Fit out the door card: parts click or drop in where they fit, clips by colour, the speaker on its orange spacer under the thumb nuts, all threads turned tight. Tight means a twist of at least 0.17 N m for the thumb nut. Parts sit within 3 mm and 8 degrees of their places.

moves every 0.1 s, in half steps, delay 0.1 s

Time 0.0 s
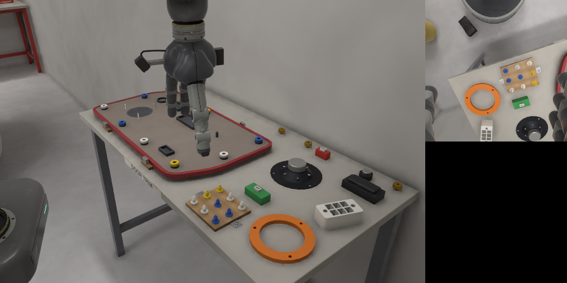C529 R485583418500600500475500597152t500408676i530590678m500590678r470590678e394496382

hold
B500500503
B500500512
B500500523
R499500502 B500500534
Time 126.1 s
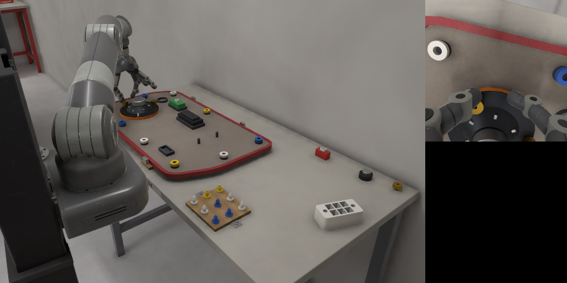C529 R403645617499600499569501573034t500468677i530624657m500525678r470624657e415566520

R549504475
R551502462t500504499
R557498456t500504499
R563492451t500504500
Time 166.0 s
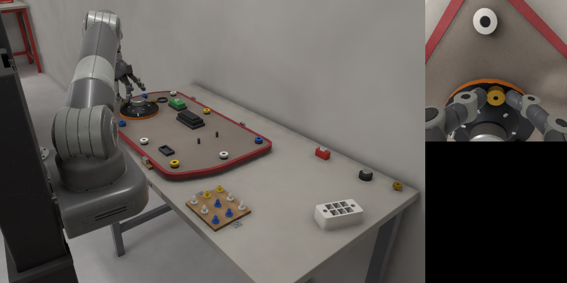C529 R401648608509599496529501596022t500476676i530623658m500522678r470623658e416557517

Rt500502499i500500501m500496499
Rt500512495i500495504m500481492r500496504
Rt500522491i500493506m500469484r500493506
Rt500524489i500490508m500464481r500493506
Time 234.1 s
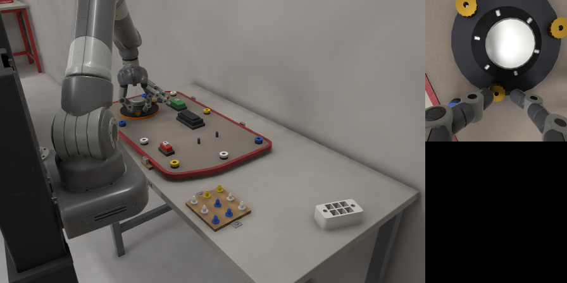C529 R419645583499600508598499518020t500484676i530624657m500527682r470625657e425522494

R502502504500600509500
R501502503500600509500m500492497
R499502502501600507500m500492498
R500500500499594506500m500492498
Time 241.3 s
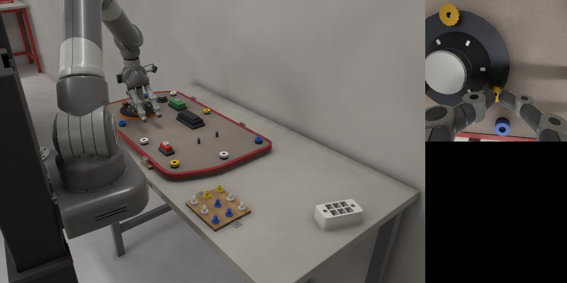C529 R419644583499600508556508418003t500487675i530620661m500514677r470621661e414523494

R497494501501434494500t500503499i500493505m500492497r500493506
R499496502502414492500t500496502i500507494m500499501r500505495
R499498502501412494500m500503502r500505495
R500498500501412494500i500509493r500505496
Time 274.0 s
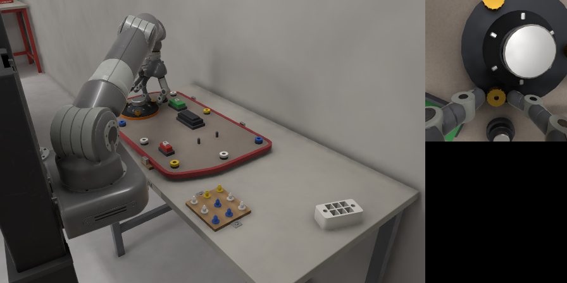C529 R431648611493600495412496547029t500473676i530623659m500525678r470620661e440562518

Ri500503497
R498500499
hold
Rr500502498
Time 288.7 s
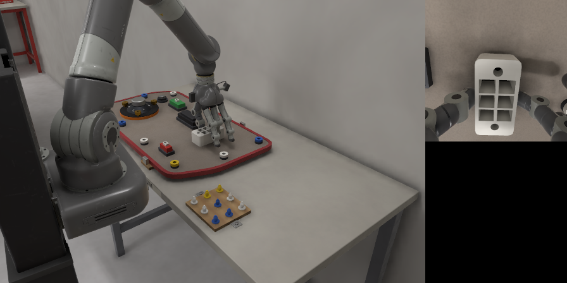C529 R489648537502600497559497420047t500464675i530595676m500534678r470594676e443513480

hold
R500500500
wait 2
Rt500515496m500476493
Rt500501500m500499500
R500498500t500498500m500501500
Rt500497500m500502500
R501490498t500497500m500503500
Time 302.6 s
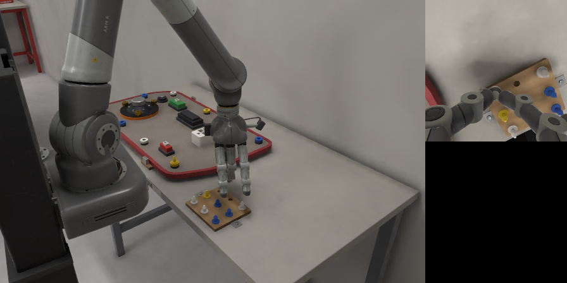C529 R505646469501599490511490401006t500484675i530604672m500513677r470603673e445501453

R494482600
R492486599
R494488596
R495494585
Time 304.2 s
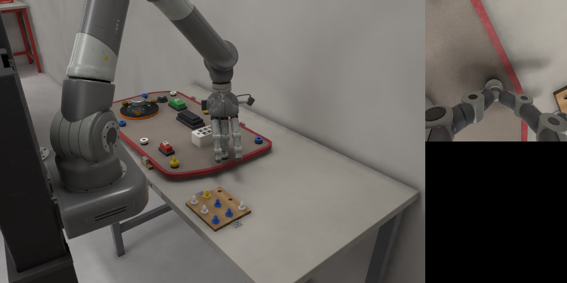C529 R503646506502599487511487401004t500485675i530601673m500513677r470598675e443509472

R500518500i500494503
R498518499t500521490i500496502
R498522499
R499522497
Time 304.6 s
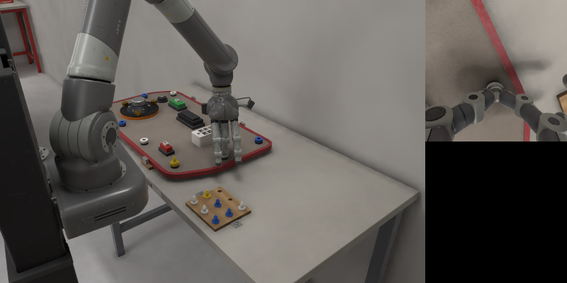C529 R503648506503599488511488401004t500486674i530596676m500513677r470595676e444510474

R499518497
R499504497
R499492497
R499492497
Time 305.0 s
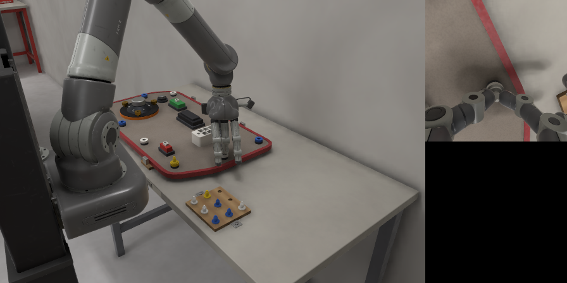C529 R503648506502599488511488401004t500486675i530595676m500513677r470595676e444510474

hold
R500494500
R500494500t500522489i500499500m500467482r500499501
Rt500517492m500475487
R500496500t500506498i500501500m500491497r500499500
R500498500t500499500i500501500m500501500r500500499
Rt500498500m500502500r500501499
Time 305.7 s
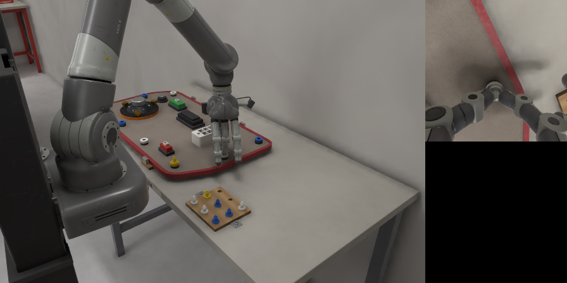C529 R503648506502599488511487401006t500485675i530596676m500514678r470594676e444510474

R500496500t500497499m500503499
R500482500t500496499m500503499
R499468497t500487500i500514492m500512500r500515493
R499458486500502500500t500489501i500520488r500520489
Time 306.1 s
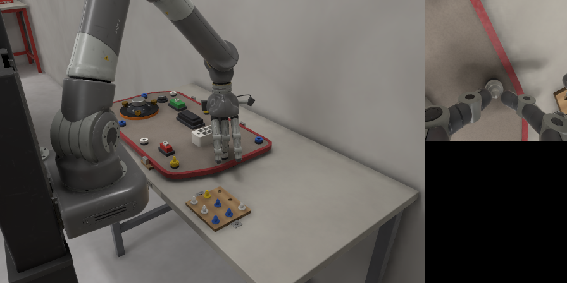C529 R503645506502599488511487401013t500481675i530596676m500517677r470596675e443509473

R497456469500506500500t500491501i500520487
R495470440500510500500i500515489r500515489
R492490413499514502500i500511492r500511491
R492504401501518503500i500507494r500509493
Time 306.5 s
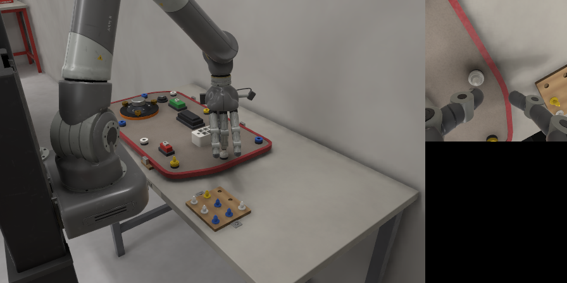C529 R502637496502599488506488401033t500471676i530618662m500527678r470618663e440504463

R490508400502518501500i500504496
R490510400500518500500i500502498
R490512400500518500500
R492516401500518500500
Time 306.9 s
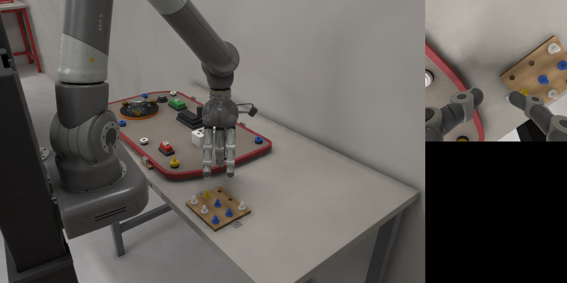C529 R499639473500599490492490401034t500470676i530624657m500528678r470625657e439499451

R492520406500516500500
R492522417500514500500
R492522433500512500500
R496522454498508499500
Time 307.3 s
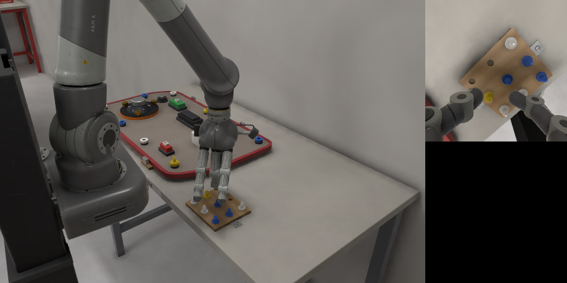C529 R497644454498600491480491402034t500470676i530625657m500528678r470625657e439498443

R499522474498506499500
R499514490
R501504498
hold
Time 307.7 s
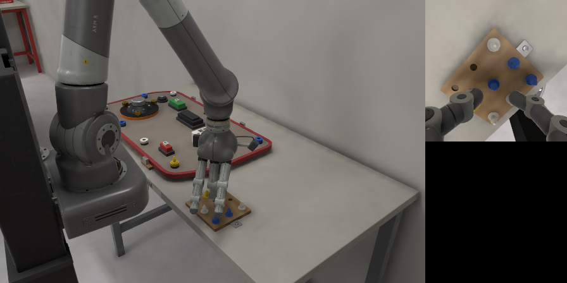C529 R497648449498600491476491403034t500470676i530624657m500528678r470625657e441498444

R500500500
R500502500t500504500m500496500
R500510500t500505500m500495500
R500520500499500502500t500505500
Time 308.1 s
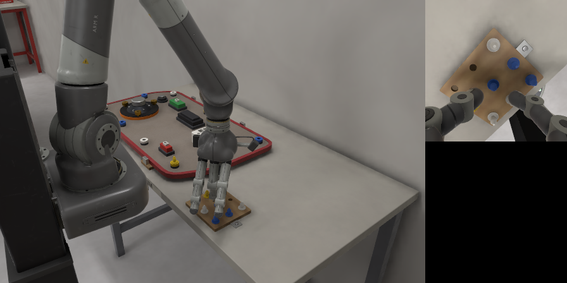C529 R497648449498600491476491403031t500472676i530624657m500526678r470625657e442498444

R500524500t500505500m500495500
R500524500t500505500m500495500
R498520499t500505500m500495500
R500514500t500505500m500495500
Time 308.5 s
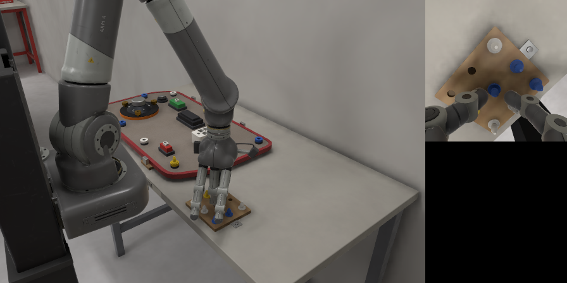C529 R497653449497599490477490403019t500478676i530624657m500520678r470625657e446500450

R500508500t500505500m500495500
R500504500t500505500m500495500
Rt500505500m500495500
Rt500505500m500495500
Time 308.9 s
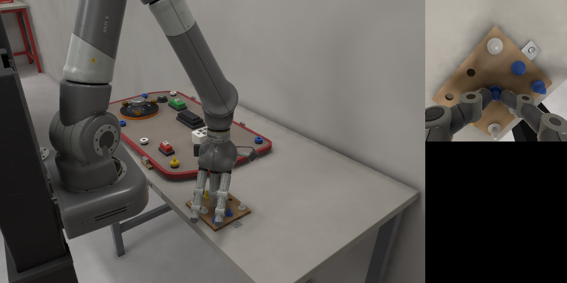C529 R497655449497599490476490403009t500483676i530624657m500515678r470625657e448501452

Rt500503499i500499501m500495498
Rt500506497i500495505m500489495r500496503
Rt500509495i500493506m500484492r500492507
Ri500493506r500492506
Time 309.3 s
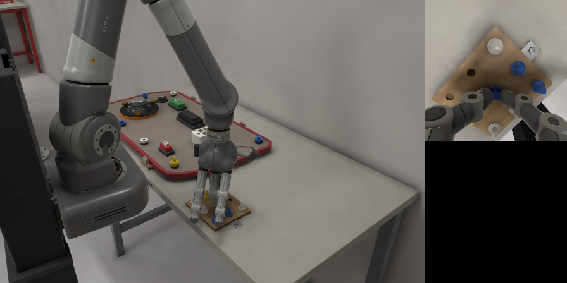C529 R497655449498599490476490403006t500484676i530623659m500513678r470622659e448501452

Rt500511496i500492506m500484494r500492506
R500498500i500492506r500492506
R501486503i500492506r500492505
R504474509i500492505m500484493r500492505
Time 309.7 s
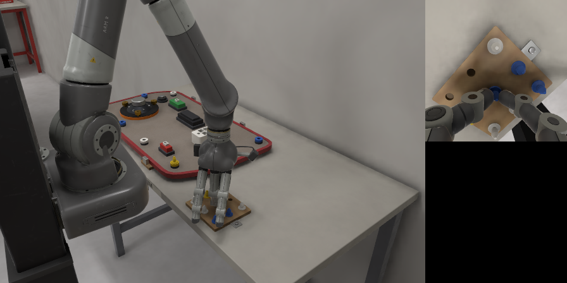C529 R497654449497599490476490403005t500485676i530613667m500513678r470613667e448501452

R514468529i500492505r500492505
R525470553i500493504r500492505
R534476577i500493504r500492504e498508536
R539482589
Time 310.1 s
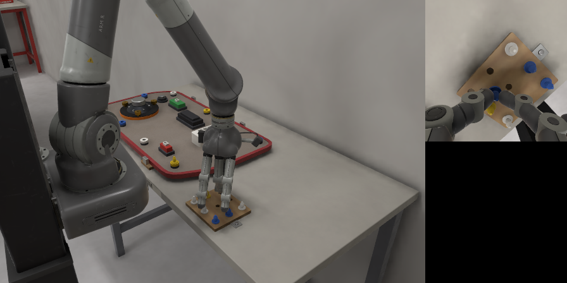C529 R501648457498599490476490403005t500485676i530604672m500513678r470603673e444500450

R542486595
R544488596i500497501r500496502
R543488594
R542490595i500497501
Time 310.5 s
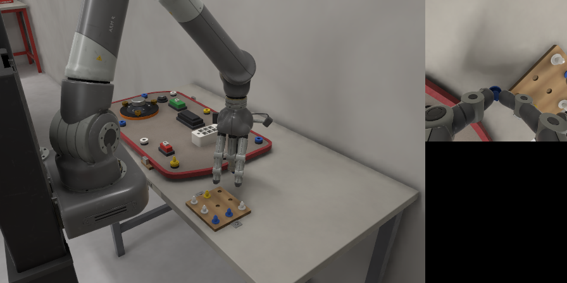C529 R510644479497599489476489403005t500485676i530599675m500513678r470597675e446504462

R542490595t500510496i500496501
R544490596
R544490596
R542490595
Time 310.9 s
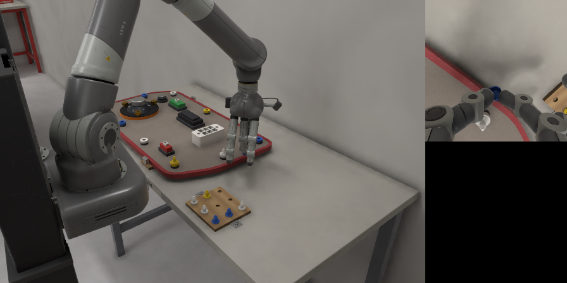C529 R520642500497599489476489403005t500485676i530594676m500513678r470595677e450512474

R543492594
R543496591
R539502582
R530506568
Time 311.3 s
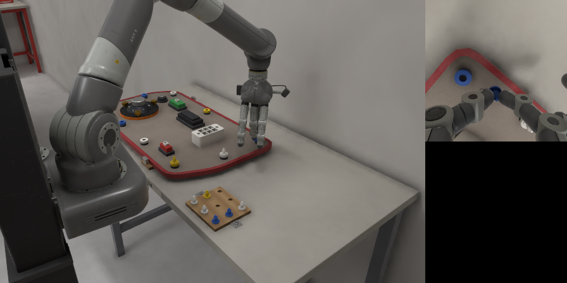C529 R530641521497599489476489403005t500485676i530594676m500513678r470595677e456522486

R522514547
R515518527
R507512511
hold
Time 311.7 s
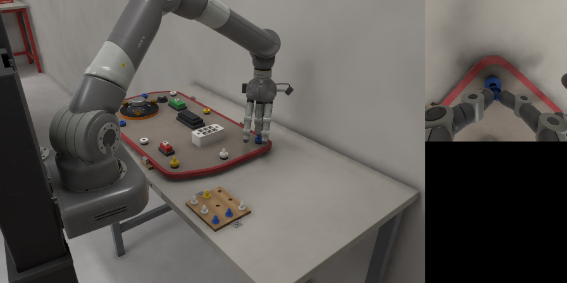C529 R534644531497599489476489403005t500485676i530594676m500513678r470595677e460530492

hold
hold
hold
R500504500496500500500t500516493i500503499m500475487r500502499
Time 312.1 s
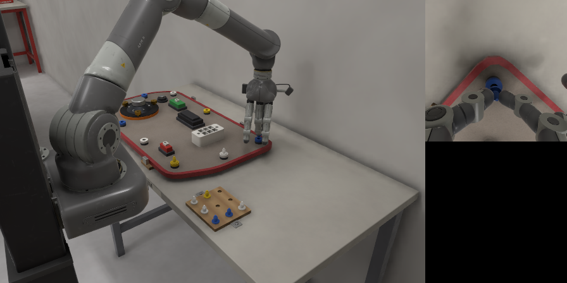C529 R534644531497599490476490403005t500485676i530594676m500513678r470595677e461530492

R500508500492500498500t500522489m500466481
R501514503i500501500r500501499
R500516500t500522489m500466481
R499518497499500502500i500498501r500499500
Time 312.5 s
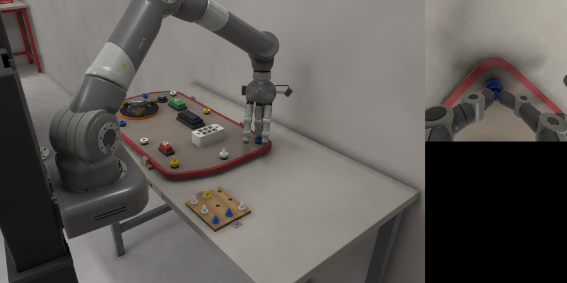C529 R534646531498599487476487404004t500486675i530596675m500513678r470596676e460532494

R500518500m500465480
R499518502
R498524499
hold
